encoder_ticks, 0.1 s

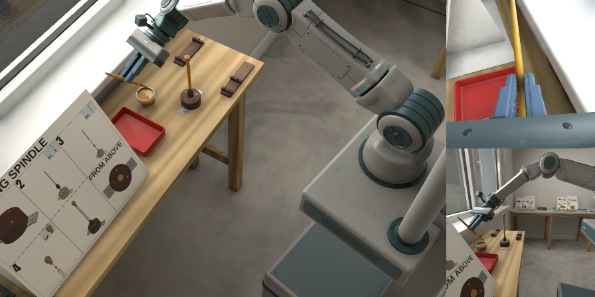R joints -4 65 4 61 64 64 62, 735 254 149, 5 85 -52, 100 -5 2, 9. Torso joints 516. Base. Camera -137 807 1276, 38 -41 -83, -74 -68 -1
2006,2782,2091,2738,2778,2779,2754,9,516,0,0,2048

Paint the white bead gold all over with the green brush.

1988,2753,2069,2722,2724,2814,2764,0,516,0,0,2048
